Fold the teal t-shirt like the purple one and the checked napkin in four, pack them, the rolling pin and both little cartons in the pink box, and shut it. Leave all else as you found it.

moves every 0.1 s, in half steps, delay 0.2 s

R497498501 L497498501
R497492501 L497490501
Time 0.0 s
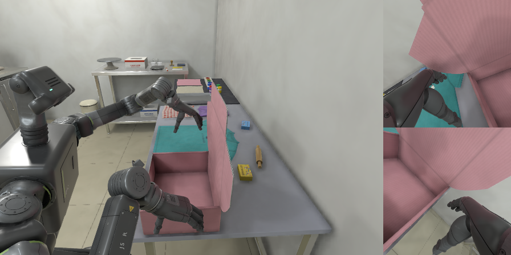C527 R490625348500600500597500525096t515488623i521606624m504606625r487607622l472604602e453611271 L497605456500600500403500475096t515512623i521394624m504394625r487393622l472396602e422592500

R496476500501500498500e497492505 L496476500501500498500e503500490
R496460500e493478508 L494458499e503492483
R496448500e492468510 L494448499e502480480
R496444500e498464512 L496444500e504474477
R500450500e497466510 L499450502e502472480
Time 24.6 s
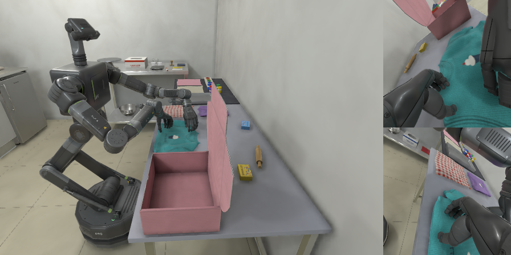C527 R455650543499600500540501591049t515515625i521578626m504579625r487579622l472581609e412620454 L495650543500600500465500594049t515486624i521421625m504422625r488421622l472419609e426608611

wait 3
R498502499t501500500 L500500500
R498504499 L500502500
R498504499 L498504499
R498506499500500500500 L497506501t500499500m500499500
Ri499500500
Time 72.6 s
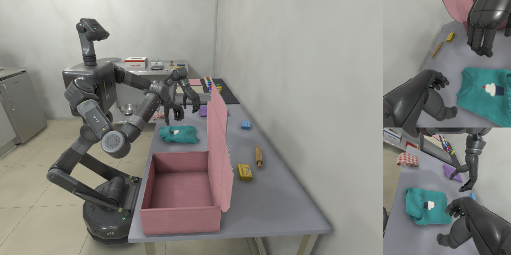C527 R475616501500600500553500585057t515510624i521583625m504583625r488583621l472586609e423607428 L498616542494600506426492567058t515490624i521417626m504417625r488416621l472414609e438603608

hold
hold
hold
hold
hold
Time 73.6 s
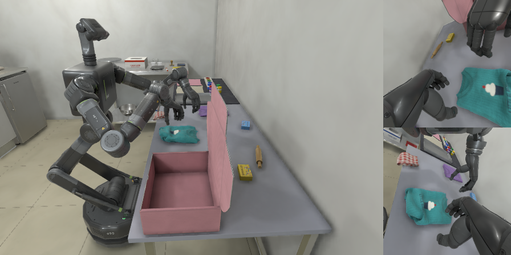C527 R474616503500600499552500585057t515510624i521583625m504583625r488583621l472586609e423607429 L498616543495600505427493568058t515490624i521417626m504417625r488416621l472414609e438603608

R471538601494480499500 L483540514489526496500
R470538600494482499500 L483538514489524496500
R470538600494482499500 L483536514487524495500
R472540595493482501500 L486538513487524495500
R475546582496484500500 L487546511490522497500
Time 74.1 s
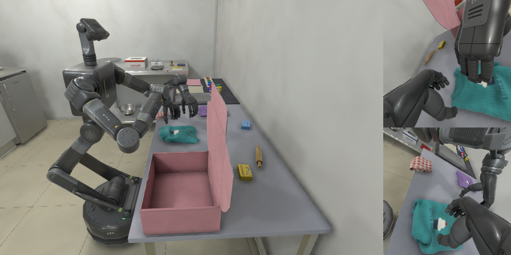C527 R468626527500600494538506592057t515510624i521583625m504583625r488583621l472586609e431613446 L494626546499600496442502582058t515490624i521417626m504417625r488416621l472414609e431612615

R481554563498486499500 L488556509493518496500
R488564534498492499500 L491566504
R493568512 L495570502498502499500
R497556501 L497558498
R499540497 L498542499
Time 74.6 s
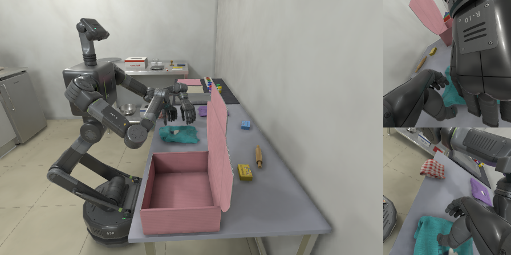C527 R463640546501599489525511596057t515510624i521583625m504583625r488584621l472586609e433618460 L492640548501599488457511590058t515490624i521417626m504417625r488416621l472414609e423619619

R498526499 L498526499
R498518499 L498518499
hold
Li500500499
R500500500t500501501
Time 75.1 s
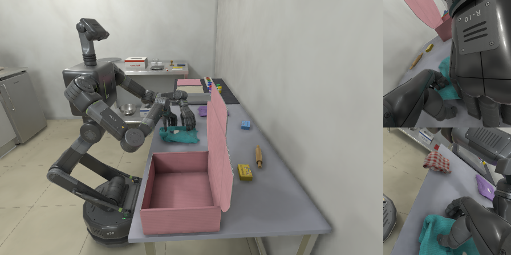C527 R462651546501599489525510596058t515510624i521583625m504583625r488584621l472586609e430622459 L491651548501599487457512590058t515490624i521417626m504417625r488416621l472414609e420623618

Lm500500501
Lt500499501
hold
hold
Rt500502500i500497500m500497500r500497500l500498500 Lt500497500i500504501m500503500r500503500l500503500
Rt500504499i500495500m500495500r500495500l500496500 Lt500496500i500506501m500505500r500505500l500506500
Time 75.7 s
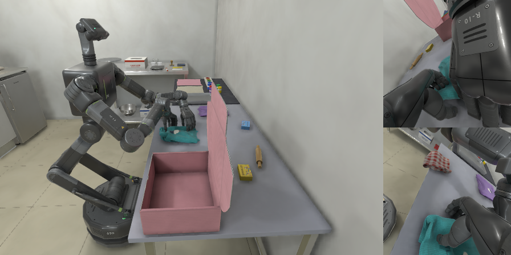C527 R463651546501599489525510596058t515510625i521583625m504583625r488584621l472586609e430622459 L491651548501599487457512590058t515490625i521416625m504417626r488416621l472414609e420623618

Rm500495500r500495500l500496500 Lm500505499r500505500
Rt500504500i500495500m500495500r500495500l500496500 Lt500496500i500505500m500505500r500505500l500505500
Rt500505500i500495500m500495500r500495500l500496500 Lt500496500i500506500m500505500r500505500l500506500
Ri500495500m500495500r500495500l500496500 Lt500496499i500506499m500505500r500505500l500506500
Rt500505500i500495500m500495500r500495500l500496500 Lt500496500i500507500m500505500r500505500l500505500
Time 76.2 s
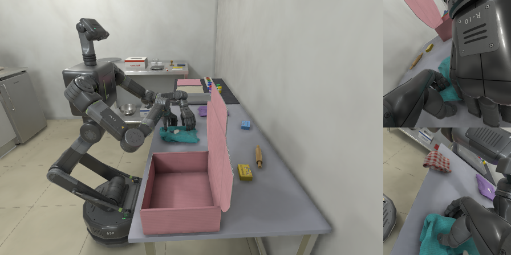C527 R463651546501599489525511596049t515513624i521576625m504576625r488577621l472580609e430622459 L492651548501599487457512590049t515486625i521422626m504423625r488423621l472421609e420623618

Rt500505500i500495500m500495500r500495500l500496500 Lt500495500i500506500m500505500r500505500l500505500
Rt500505500i500495500m500495500r500495500l500496500 Li500506500m500505500r500504500l500505500
Rt500505500i500495500m500495500r500495500l500496500 Lt499495500i500507500m500505500r500504500l500505500
Rt500505500i500495500m500495500r500495500l500495500 Lt499495499i500507499m500505500r500504500l500505500
Rt500506500i500495500m500495500r500495500l500495500 Lt500495499i500507499m500505500r500504500l500505500
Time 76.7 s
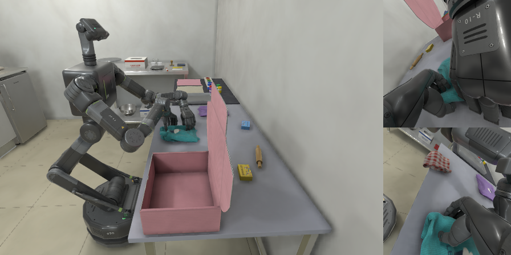C527 R463651546501599489526511596036t515517624i521568625m504568625r488569621l472574609e430622459 L492651548501599487457512590035t516479625i521430626m504430625r488430621l472430609e420623618

Rt500506500i500495500m500495500r500495500l500495500 Lt500495500i500507499m500504500r500504500l500505500
Rt500506500i500495500m500495500r500495500l500495500 Lm500504500r500504500l500505500
Rt500507500i500495500m500495500r500495500l500494500 Lt500497500i500505500m500504500r500504500l500505500
Rt500508500i500495500m500495500r500495500l500494500 Lt500495500i500505500m500504500r500504500l500505500
Rt500508499i500495500m500495500r500495500l501494500 Lt500495500i500506500m500504501r500504500l500505500
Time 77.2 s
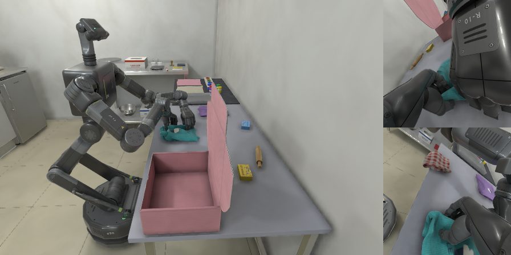C527 R463651546501599489526510596024t515522625i521561625m504561625r488562622l472566609e430622459 L492651548501599487457512590021t515473624i521437625m504437625r488437621l472438609e420623618

Rt500509499i500494500m500495500r500495500l501494500 Lt500495500i500507499m500504500r500504500l500505500
Rt500509499i500494500m500495500r500495500l500494500 Lt500494500i500508499m500505500r500504500l501505500
Rt500504499i500493499m500495500r500494500l500494500 Lt500494500i500507499m500505500r500504500l501505500
Ri500492498m500494499r500494500l500494500 Lt500493499i500507499m500505500r500505500l500505500
Rm500494499r500494499l500494500 Lt500492499i500502499m500505500r500505500l500504500
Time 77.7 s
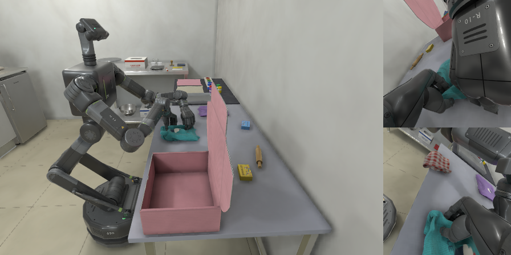C527 R463651546501599489526510596012t514527625i521555626m504554626r487554622l472556610e430622460 L492651548501599487457512590011t515469625i521443626m504443625r488443621l472446609e420623618

Rt501513498i500495498m500498499r500495499 Lt500496499m500506500r500505500
Rt503529491i499488495m500496497 Lt500495499i499504499m500501499r500505500l501500500
Rt506542481i498481490m501492494 Lt501480493i499513496m500505497r500505500
Rt507544478i497478489m501489494 Lt504465484i498521492m501509495r500503500
Lt506456476i498525488m501512494
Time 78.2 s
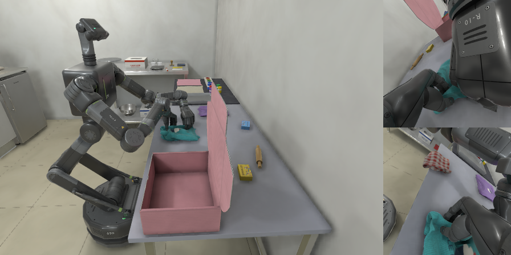C527 R463651547501599489525510596004t514530625i521550625m504550625r487549622l472550610e430622460 L491651548501599487458512590008t515467625i521444626m504445626r488450622l473450609e420623618

Ri497477488m501488494 Ll499500500
Rt507544478i497476487m503487494 Ll499501500
Li498525488m500512494r500503499
Rm501487493 Li498526488
Rt507545477i497475487m503487493
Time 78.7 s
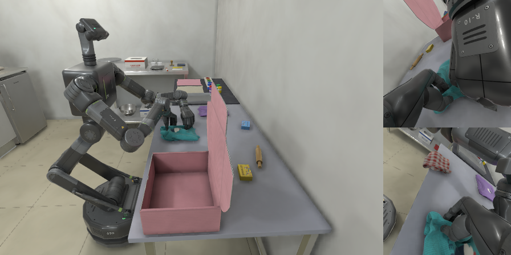C527 R463651547501599489525510596003t514531625i521549625m503549625r487549622l472550610e430622460 L491651548501599487458512590003t515464624i521445626m504446625r487450623l472450609e420623618

R498498499 L499502502t506458477
R499482497m502486493 L499486502m502512494
R498462495 L498466499
R499450493 L497452496
R498452495t507546476 L498450495
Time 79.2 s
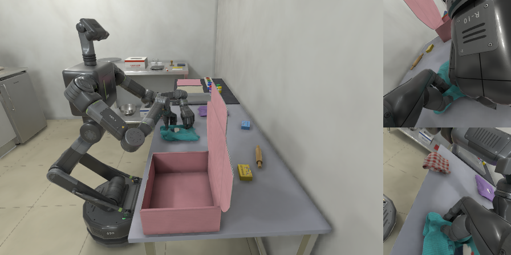C527 R463649546501599489525510596003t514531625i521549625m503549626r487549622l472550610e430621460 L491649548501599487457512590003t515464624i521446627m504446625r486451623l472451609e420622618

R499470497 L497468496m500513494
R498486499
hold
Li497526487
L498496499t506458476
